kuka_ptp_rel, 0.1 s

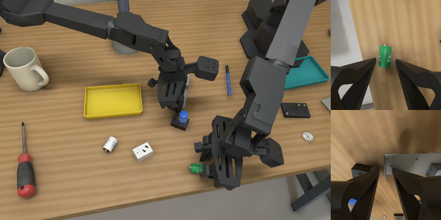R joints 71 54 44 -3 66 -3, 277 124 18, 14 25 -96, -96 27 -6, 24. L joints 33 33 84 17 59 103, 454 155 16, -5 -27 -96, -98 20 0, 36. Camera 687 23 580, -58 9 -81, 12 99 2

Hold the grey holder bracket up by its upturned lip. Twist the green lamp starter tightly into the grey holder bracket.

R: PTP_REL {A1 0.06, A2 0.00, A3 0.16, A4 0.24, A5 -0.19, A6 -0.01}
R: GRIP(11.9)
L: PTP_REL {A1 0.00, A2 0.00, A3 0.13, A4 0.00, A5 -0.15, A6 -0.02}
L: GRIP(25.2)
